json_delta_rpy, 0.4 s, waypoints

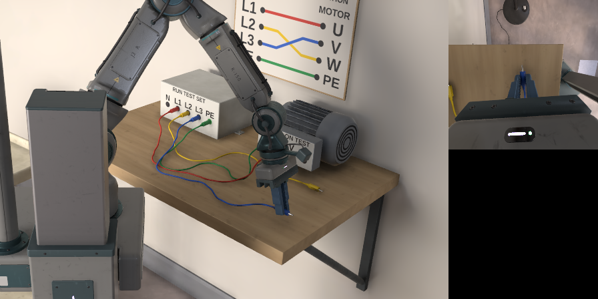R 77 -458 42, -17 -19 -97, -75 66 0, 11. Base. Camera -1280 -163 863, 89 -10 -44, -8 -100 5

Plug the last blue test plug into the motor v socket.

{"arm": {"position": {"x": 76.8, "y": -2.1, "z": 40.9}, "rotation": {"roll": -0.5, "pitch": 0.1, "yaw": 27.9}, "grip": 0.00}}
